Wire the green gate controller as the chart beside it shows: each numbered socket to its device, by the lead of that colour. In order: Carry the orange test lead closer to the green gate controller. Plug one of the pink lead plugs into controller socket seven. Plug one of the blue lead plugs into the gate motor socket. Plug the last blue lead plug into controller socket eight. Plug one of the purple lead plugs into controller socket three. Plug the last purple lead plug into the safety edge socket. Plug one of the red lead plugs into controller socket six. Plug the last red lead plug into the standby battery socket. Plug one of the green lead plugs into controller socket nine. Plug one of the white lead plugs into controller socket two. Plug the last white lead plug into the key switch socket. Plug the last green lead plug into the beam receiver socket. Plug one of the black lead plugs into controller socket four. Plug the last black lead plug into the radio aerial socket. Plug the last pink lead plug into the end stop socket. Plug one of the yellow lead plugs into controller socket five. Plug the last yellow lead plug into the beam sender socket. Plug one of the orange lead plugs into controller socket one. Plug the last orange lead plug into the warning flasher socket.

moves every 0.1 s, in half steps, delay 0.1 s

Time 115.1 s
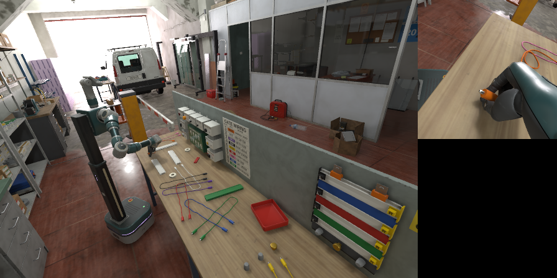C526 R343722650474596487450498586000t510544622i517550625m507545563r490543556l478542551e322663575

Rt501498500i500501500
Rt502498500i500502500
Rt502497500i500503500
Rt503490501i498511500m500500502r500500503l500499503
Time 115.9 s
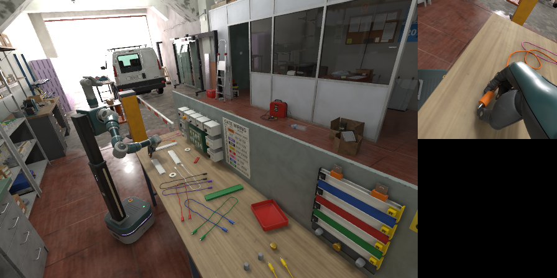C526 R343722650474596487450498586018t513524624i515570625m507544569r490541562l479540556e322663575

Rm500499505r500500502l500500502
Rr500500502l500500502
hold
R498492500r500500502
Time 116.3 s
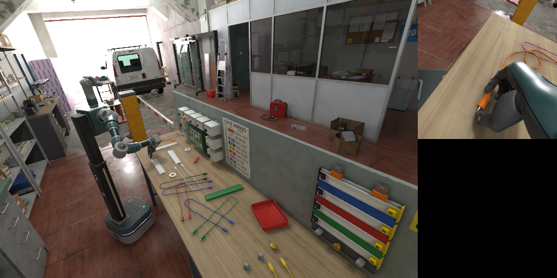C526 R343722650474596487450498586024t515519624i515574626m507543573r490541565l478539559e322663575

R498478500
R500462502t500502500i500497499
R505450505t501507500i501492499m500500499r500500499l501500499
R512444508t500504500i500497500m500500501r500499500l501500500
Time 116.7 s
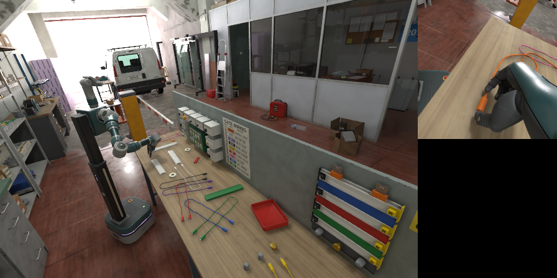C526 R343717650474596487450498586023t515520624i515572625m507543574r490541566l478539559e322662574

R516444509t500503500i500497500m499500500
R516450509i499500500m500500501
R512462508t500501500i500498500
R507474507t500506499i500494499m500500498r500501498l500500499
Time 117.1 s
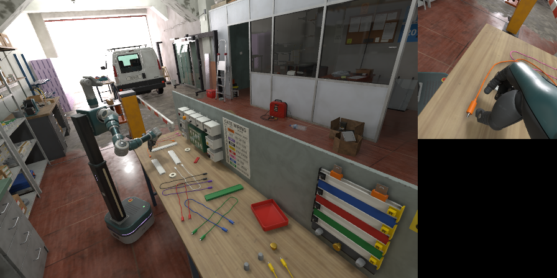C526 R347706652474596487450498586017t515524624i515569625m506543574r490540566l479539559e326659574

Rt500501500i500499500m500501500r500501500l500500501
Ri500502500m500500501
Rr500500501
hold
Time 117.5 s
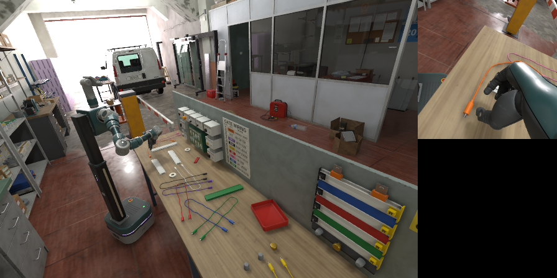C526 R348704653474596487450498586015t515526624i515568625m507543574r490541566l479539560e327658574

hold
R504502513499492492500
R513504526495484483500
R522506543493474471500
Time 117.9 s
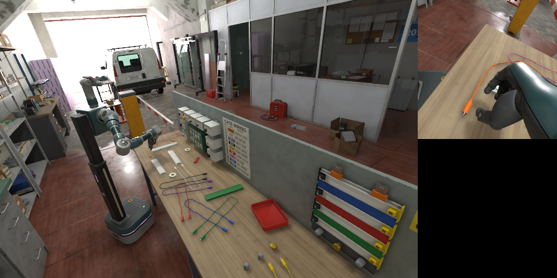C526 R348704654478596485446501584016t515525624i515569625m507543574r490540566l479539560e329658575

R526508552494466465500
R526508556495462462500
R525508559498462464500
R523508559502460465500e564468550
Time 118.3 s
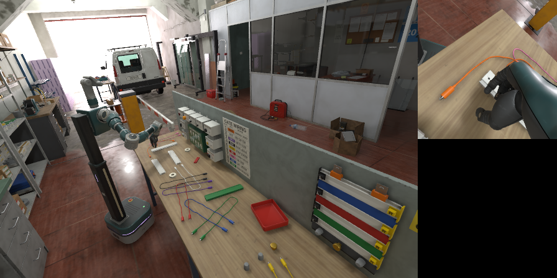C526 R355706664506597479430520569016t515525624i515569625m507543574r490540566l479539560e343651583

R523506559504458467500e554476549
R523504559507456470500e541492549
R521504559509456472500
R519504562512454476500
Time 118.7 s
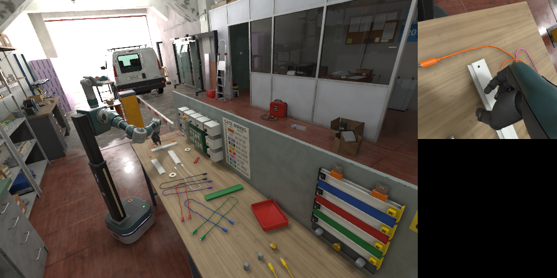C526 R362707677534593488419536546016t515525624i515569625m507543574r490540566l479539560e355646594

R517504562512452477500
R519504562511452480500
R519502562509450484500
R519502562510450486500
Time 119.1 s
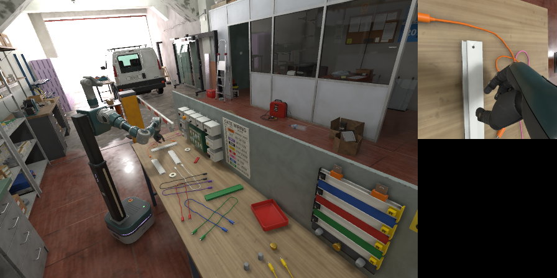C526 R367708691549587509414546520016t515525624i515569625m507543574r490540566l479539560e358653604

R519500562510448488500
R519500560506448491500
R521500559504448491500
R519500560501446492500
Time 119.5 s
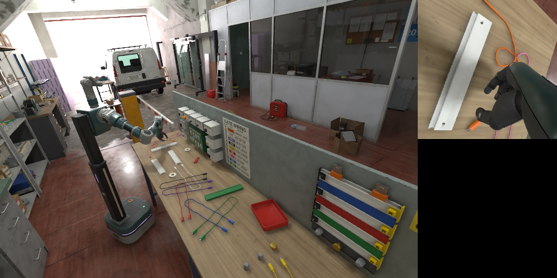C526 R372708705547582532415552490016t515525624i515569625m507543574r490540566l479539560e359659614

R519498560499446494500
R516498558495446495500
R516498556493448493500
R516498554490448492500
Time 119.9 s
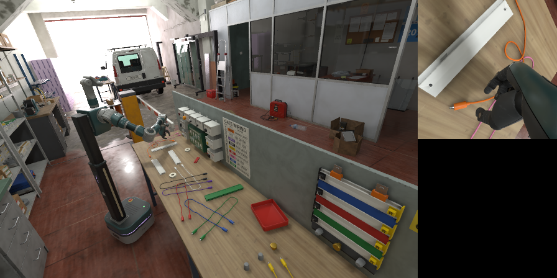C526 R376708718535581546428555458016t515525624i515569625m507543574r490540566l479539560e361662628

R517498552486450492500
R515498548484450491500
R512498547481452487500
R512498543481452485500
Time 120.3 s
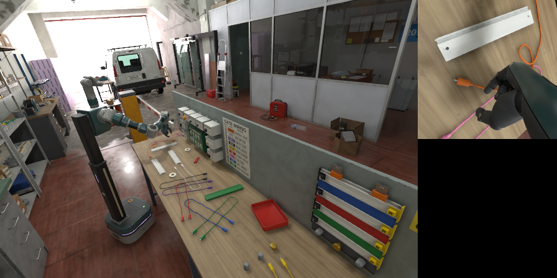C526 R379708729522585548452553430016t515525624i515569625m507543574r490540566l479539560e362660645

R512498543481454483500
R511500539480456479500
R508500535479458475500
R508500531479458473500
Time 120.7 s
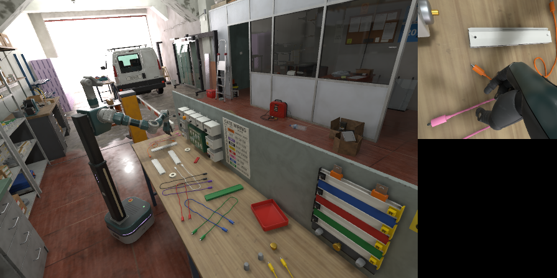C526 R382709737518589542485545412016t515525624i515569625m507543574r490540566l479539560e361657659

R508500531479460471500
R507502527480462467500e493478542
R505504526481464465500e498472535
R504504522483464464500e501468530
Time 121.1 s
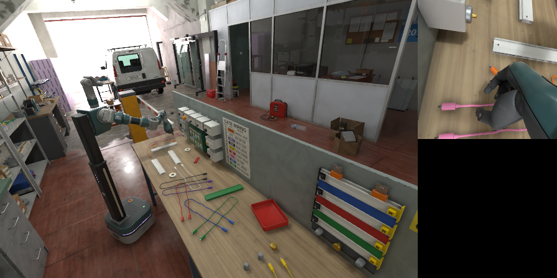C526 R384709743527590535519530407016t515525624i515569625m507543574r490540566l479539560e359653669

R503504518485466462500e501468528
R502504514487470464500e501468526
R502504512490474467500e498476523
R502502510491480475500e497484515
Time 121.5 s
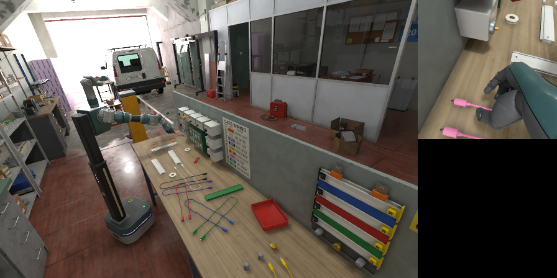C526 R386710747542584534546512412016t515525624i515569625m507543574r490540566l479539560e360646675

R501502506493486483500e496492511
R498500502
R498498500500498498500
hold
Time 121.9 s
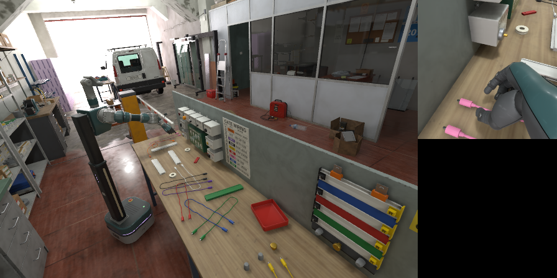C526 R387711748547581534555503416016t515525624i515569625m507543574r490540566l479539560e359644678

R498498498
hold
hold
R495500497
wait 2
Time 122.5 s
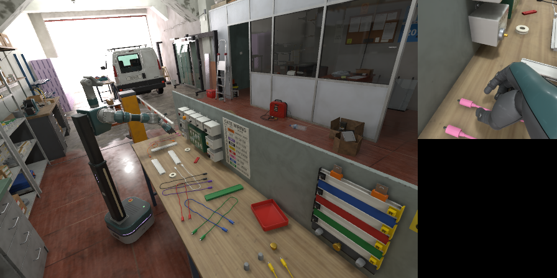C526 R387711748547581535555504416016t515525624i515569625m507543574r490540566l479539560e359644677

R498498498
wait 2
R516516509t500501500
R536534522500500498500t500505499i500496499m500500499r500500499l500500499
R541550525t500502500i500499500m499500500r500499500
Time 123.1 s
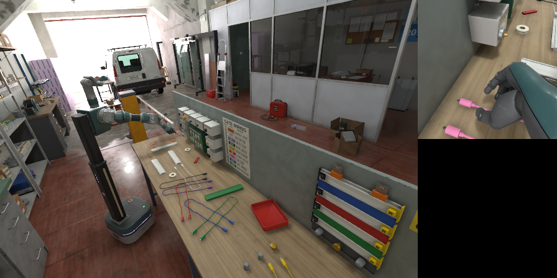C526 R388712749547581535555504416016t515525624i515569625m507543574r490540566l479539560e359645678

R532550521t500501500
R516532509t500504499i500496499m500500499r500500499l500500499
Rt500499500i500501500m500501500r500501500l500500501
Rt500503500i500497500m500500499r500501499l501500500
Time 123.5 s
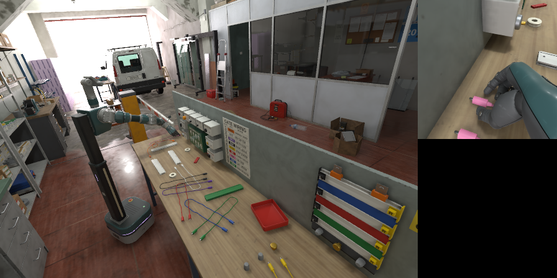C526 R395721753548581534555503416012t515528624i516567625m506543574r490540566l479539559e353649684

R498498498t500506499i500495499m500500497r500500497l500500498
Rt501509498i501491498l501500497
Rt500496501i499502501m500500502r500500501l500500501
Rm500500502l500500502
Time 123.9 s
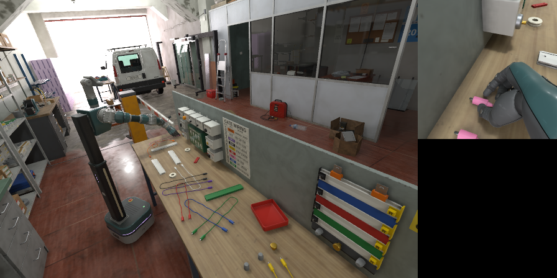C526 R396721753548581534555503416003t515534623i516561624m506543571r490540563l479539557e353649684

Rm500500502r500500502
Rm500501501r500500501
R498500498
hold
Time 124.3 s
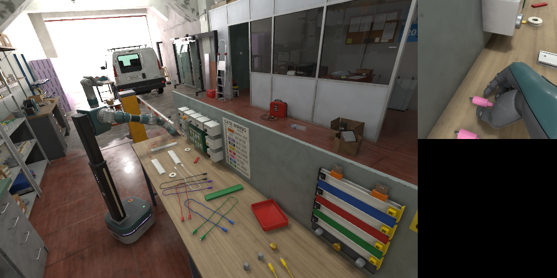C526 R396721753548581534555503416012t515527624i515566626m506543574r490540566l479539559e353649684

R496502499
R496502499
R498502498
R498502498
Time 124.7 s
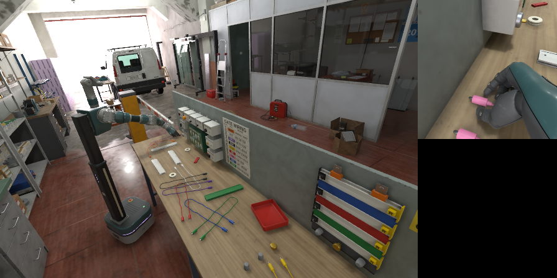C526 R395722753548581534555503416013t515527624i515566626m506544574r490540566l479539559e353649684

R498502498
R498502498
hold
R498504500
hold
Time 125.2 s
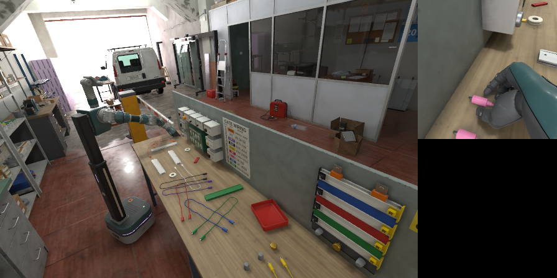C526 R396723753548581534555503416013t515527624i515566625m506544574r490540566l479539559e353650684

R496502501i500501500
hold
Rt500503500i500499500
Rt500506500i500496500
hold
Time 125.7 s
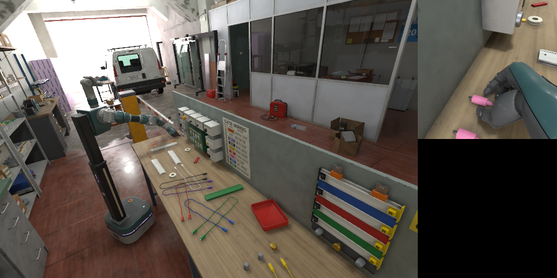C526 R395723753548581534555503416012t515528624i516566625m506544574r490540566l479539559e352650684

R498500500t500505500i500495500
Rt500504500i500494500
Rt500504500i500494500
Rt500505500i501494500
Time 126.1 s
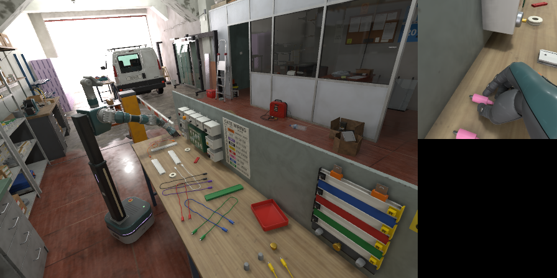C526 R396723753548581534555503416004t515534625i516562626m506544574r490540566l479539559e352650684

Rt500503499i500495499
Rt500507498i501491497m500500498r500500498l500500499
Rt501511496i502487495m500500497r500500497l501500497
Rt501512496m500500497
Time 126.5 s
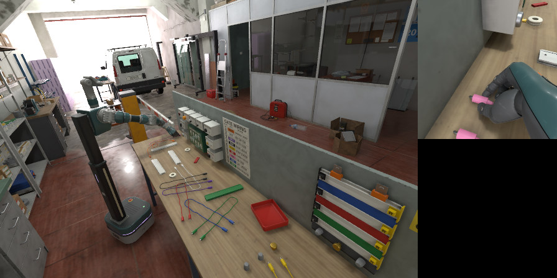C526 R396723753548581534555503416002t515535625i516560626m506544573r490540565l479539559e353650684

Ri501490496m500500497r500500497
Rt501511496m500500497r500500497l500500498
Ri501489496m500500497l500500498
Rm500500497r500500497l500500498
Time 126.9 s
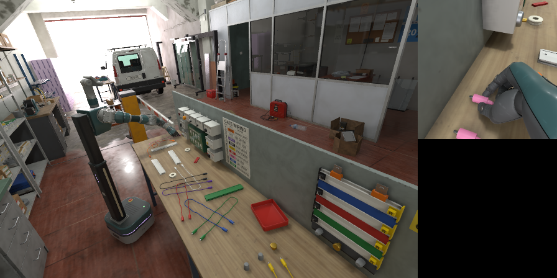C526 R396723753548581534555503416001t515535624i516560625m506544569r491540561l479540555e353650684

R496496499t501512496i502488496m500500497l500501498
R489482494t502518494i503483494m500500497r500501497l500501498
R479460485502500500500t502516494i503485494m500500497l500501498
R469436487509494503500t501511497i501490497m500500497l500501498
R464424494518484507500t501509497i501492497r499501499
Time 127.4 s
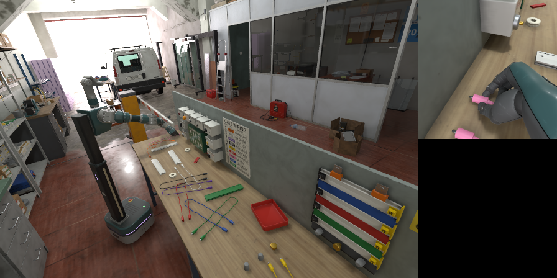C526 R394719752548581535555504417001t515535624i516559625m506544565r491541558l479541553e355648682

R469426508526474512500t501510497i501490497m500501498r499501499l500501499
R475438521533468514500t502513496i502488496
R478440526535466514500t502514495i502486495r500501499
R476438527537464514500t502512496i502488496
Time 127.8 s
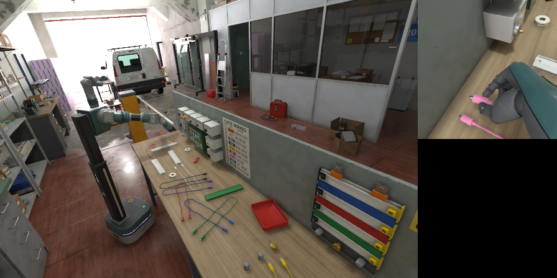C526 R387705754534576555567522429001t515536624i516559625m507545563r490542557l478542551e365640669

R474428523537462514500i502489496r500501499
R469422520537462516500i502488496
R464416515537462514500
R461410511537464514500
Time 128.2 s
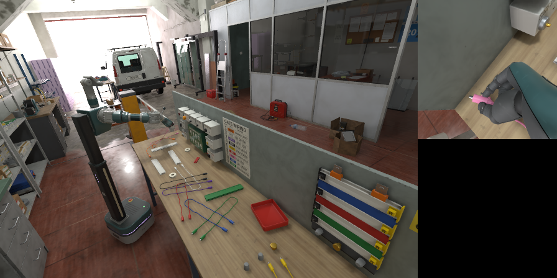C526 R381690760509560579579545457001t515536624i516559625m507545562r490543556l478542551e370635654

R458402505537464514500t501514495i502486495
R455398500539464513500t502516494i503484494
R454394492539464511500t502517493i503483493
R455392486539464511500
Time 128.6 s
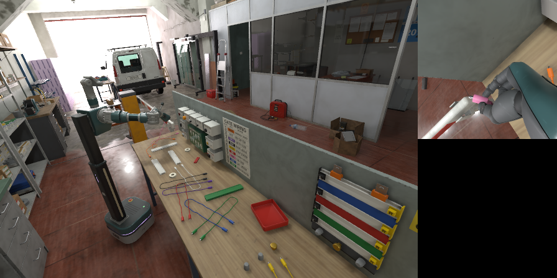C526 R372669762482536591580559492001t515536624i516559625m507545562r490543556l478542551e373630640

R472392493541466505500t502517494e500474441
R497394505546472498500e499478462
R515392514548478494500
R519390513547482490500
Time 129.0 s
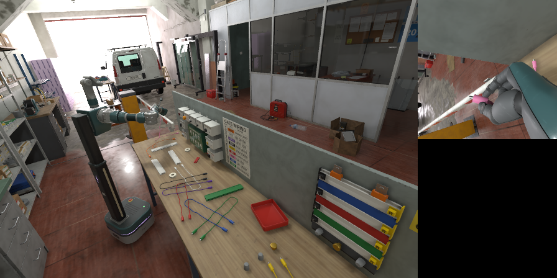C526 R366646761459508591576559529001t515536624i516559625m507545562r490543556l478542551e373626629

R513384504545486490500t503515495i503485495
R503380491543492492500t503517494i503483494
R494376479538500495500
R486380470532504496500
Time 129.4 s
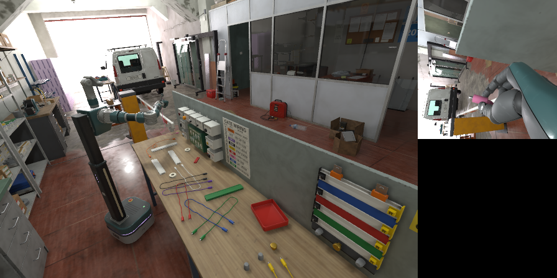C526 R369621762450482585575541553001t515536624i517559625m507545562r490543556l478542551e373626626

R479380463526508499500
R474384458522512500500
R470384455518514501500
R467386451515514503500
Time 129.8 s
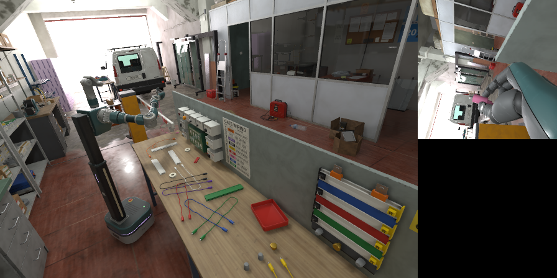C526 R366595754454467582578529555001t515536624i516559625m507545562r490543556l478542551e372629623

R465384451511512504500t502515494i502484494
R465384453509512503500t501510497i501490497
R466382457506510501500t501507498i501493498
R469380465502508500500
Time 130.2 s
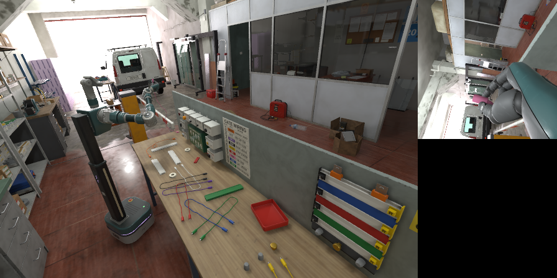C526 R360571744463459583583526550001t515536624i516559625m507545562r490543556l478542551e372625623

R476384478499502496500
R482394491499496494500
R490416500497492494500t502509497i502490497e501458530
R494440503497492496500t501507498i501492498
